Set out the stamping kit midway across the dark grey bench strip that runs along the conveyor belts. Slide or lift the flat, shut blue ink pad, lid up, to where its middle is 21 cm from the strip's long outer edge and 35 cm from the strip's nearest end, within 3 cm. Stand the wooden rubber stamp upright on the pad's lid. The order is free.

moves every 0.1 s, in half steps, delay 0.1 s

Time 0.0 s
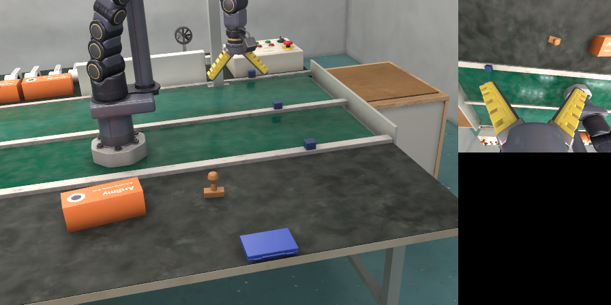C527 R496599543501600500402501480088e461526566

hold
R502510489
R505526470496500499500
R509546449493500497500
R511562432491500498500
R515572423489500498500
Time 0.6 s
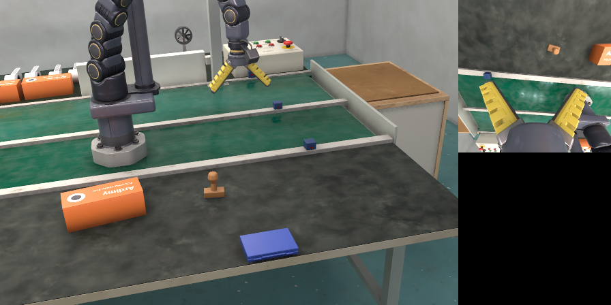C527 R498606535502600497402501480088e464529562

R514574419489500498500
R514576419489500498500
R516574418487500497500
R514574419487498497500
R514574419489498496500
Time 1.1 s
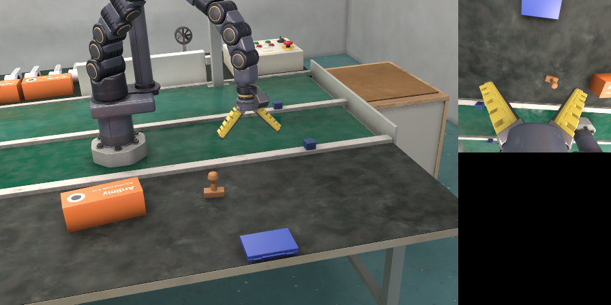C527 R502626513503599487402500480088e471546546

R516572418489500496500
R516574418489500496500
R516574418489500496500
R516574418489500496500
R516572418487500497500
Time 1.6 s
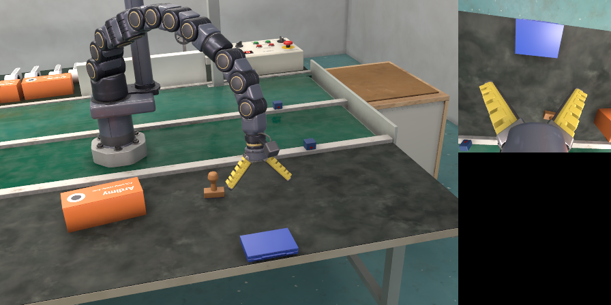C527 R506646490505597477402500480088e475568531

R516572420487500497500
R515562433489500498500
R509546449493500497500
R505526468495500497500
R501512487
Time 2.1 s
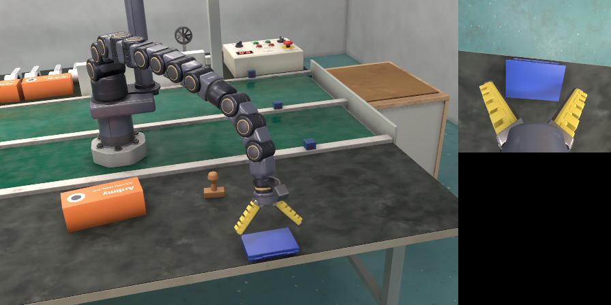C527 R509662473507595469402500480088e476593520

hold
hold
R502500501
R511506510500498502500
R517516519500496502500
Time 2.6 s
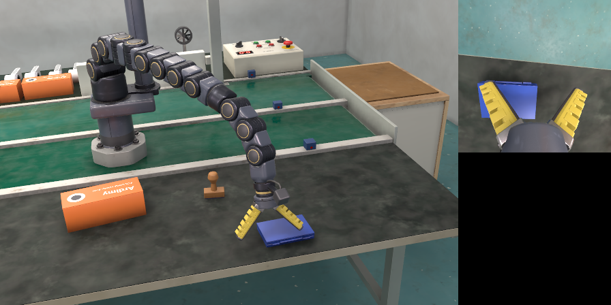C527 R510663472507595468402500480088e476595520

R520524522502494500500
R517530519
R509530510500498500500
R503524503
R501522504
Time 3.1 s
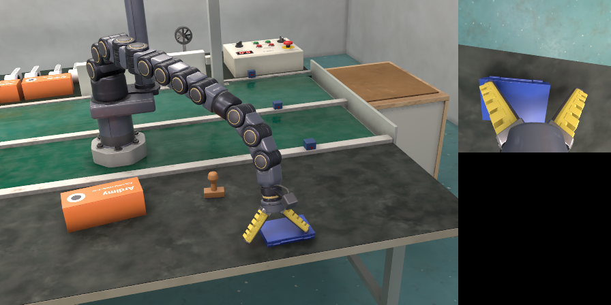C527 R513669476509595469403501476088e478600522

hold
hold
hold
R501500504
R504482507
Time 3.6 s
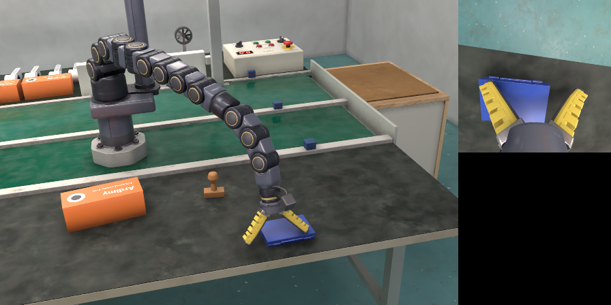C527 R513669476511595469403503476088e477600521

R517470519499500506500
R528468531
R528480533500500502500
R523492528502500501500
R512498516
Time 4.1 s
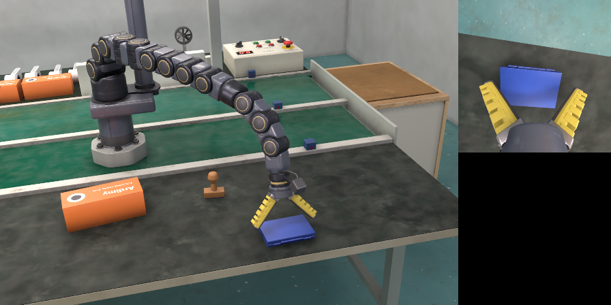C527 R519663482508595470403500476088e481595525

hold
hold
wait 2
R500516498
R500530500
R500536500
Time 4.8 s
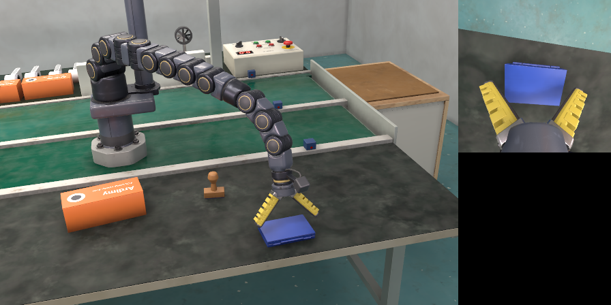C527 R520664483507595471403500476088e482597526

R500532500
R500520500
hold
R500506502
hold
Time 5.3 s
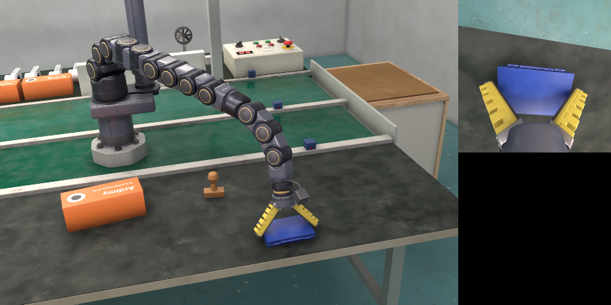C527 R520670483507595470403500476088e482603526

R501506504
R508506517506500501500
R514508534511500502500
R523508554515500503500
R530508569517500504500
R537508580515500503500
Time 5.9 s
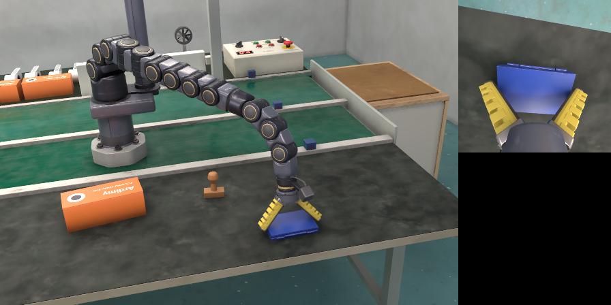C527 R523670491505597478403500476088e484604528

R538508586513500503500e534494541
R542508591511498502500e538488551
R539508589509500502500e534490550
R533508583506500501500
R531508573
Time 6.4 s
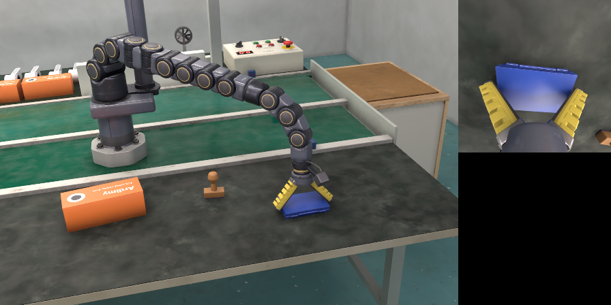C527 R533670512503599486403500476088e492603539

R523506556
R518506541
R509506522
hold
hold
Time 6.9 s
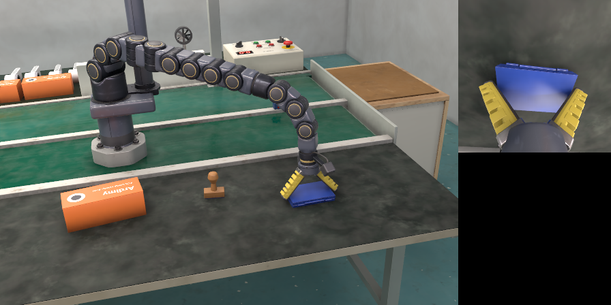C527 R538670521503599487403500475088e496602546

R494488508
R486464509
R476434503
R466418504502500501491
R451416503
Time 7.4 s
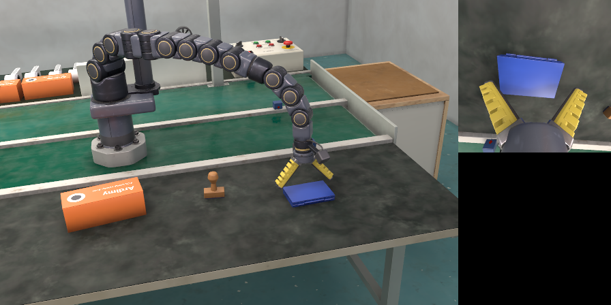C527 R534661523503599488403500475088e495590547

R438426506502502501483
R422448508504502501500
R408470509504500501490
R402488510502500501500
R400496511
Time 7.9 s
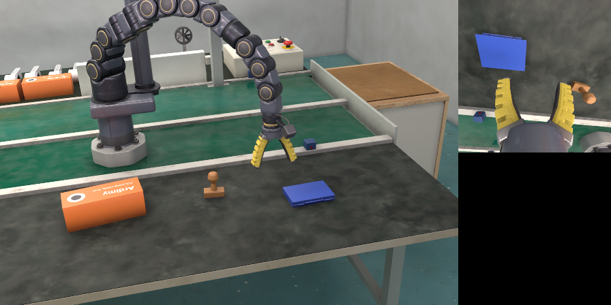C527 R514646525503599490403501476064e485564549

R400498513502500501500
R400498513
R402500512503500503500
R408498511
R428500508502500501500
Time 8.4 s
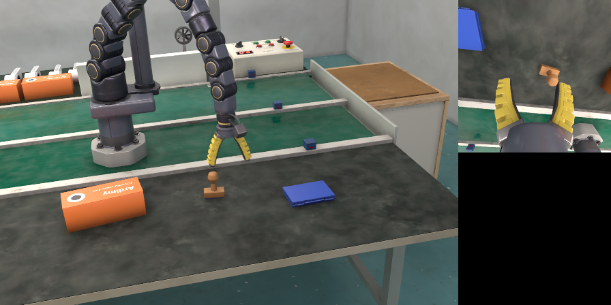C527 R487646529502600493403500476064e471554549

R454500505
R476500502
R494500499
hold
R500500500
R500504500500500500494
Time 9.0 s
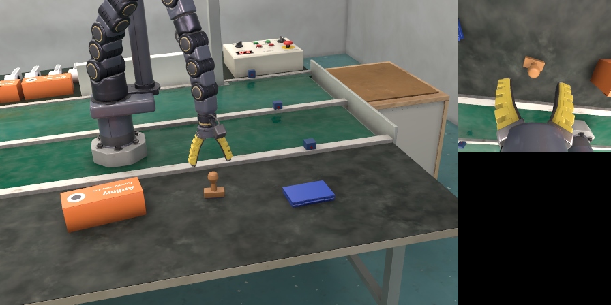C527 R478646530502600493403500476064e464552548

R501520498
R503538497500500500492
R503554495
R503558495500500500492
R501550498
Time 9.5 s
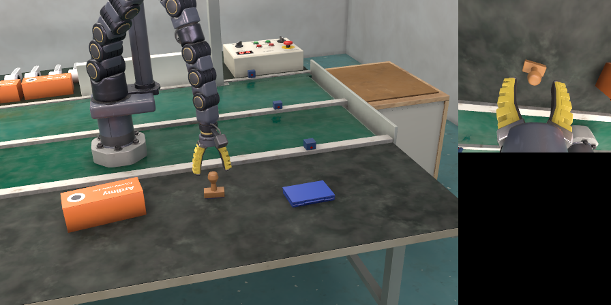C527 R478654529502600493403500476054e467558545

R501536498
R500518498
R498506500
hold
R500500502500500500460
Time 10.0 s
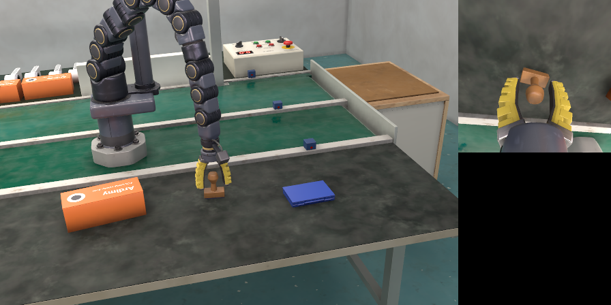C527 R478662529502600493403500476047e469566543

R500500500500500500460
R500500500500500500460
R500500500500500500468
hold
hold
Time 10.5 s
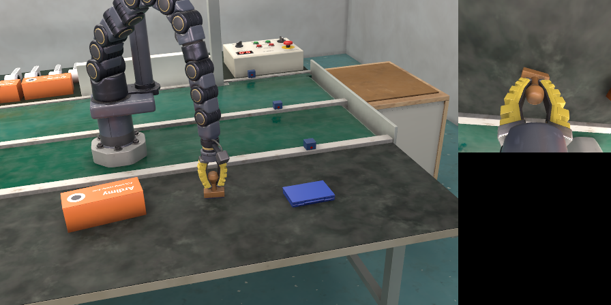C527 R478662529502600493403500476012e469566543

R500490500
R500472500
R500460500
R500458500
R501468498
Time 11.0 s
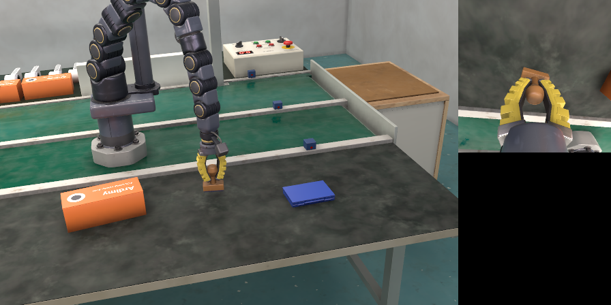C527 R478656529502600493403500476012e468561544

hold
hold
hold
R524500498
R552500494
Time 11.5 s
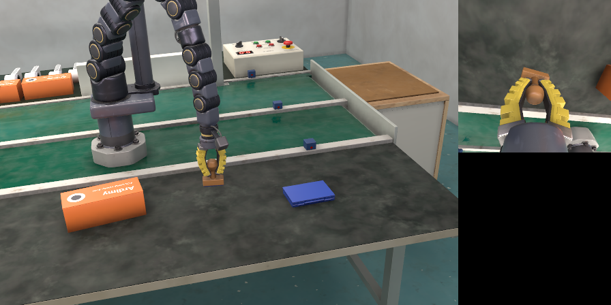C527 R479653529502600493403500476012e467558545

R580500492
R600498489
R609500491
R609500491
R611498491
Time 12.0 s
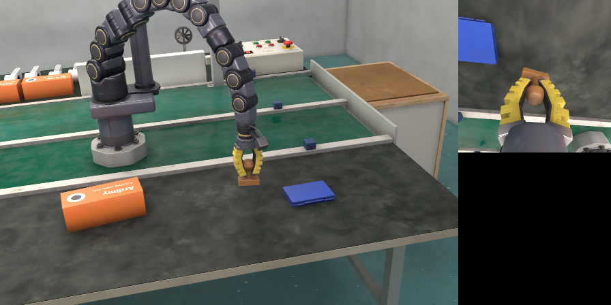C527 R504653526501600493403500476012e479563547

R609500491
R592500491e545548492
R578500490e543544498
R570502490e540550505
R560514492e534564506
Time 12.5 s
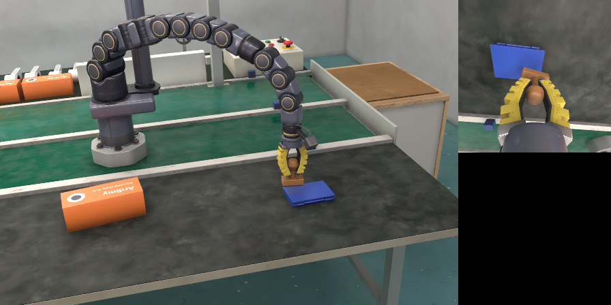C527 R529652523501600493403500476012e491576546

R548524495
R528526498
R508524500
R500516500
hold
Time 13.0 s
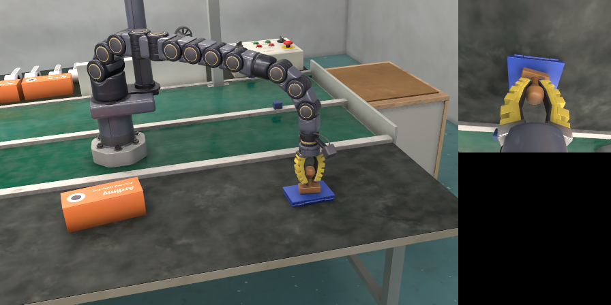C527 R538658522502600493403500476012e497591547

hold
R498506500500500500537
hold
R500504500
hold
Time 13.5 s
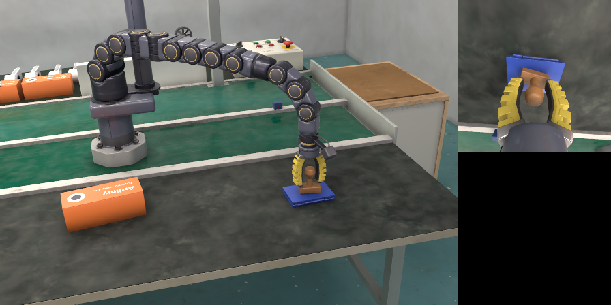C527 R537658522502600493403500476048e497591547

hold
hold
R500490500500500500506
R499470502
R499446502500500500519
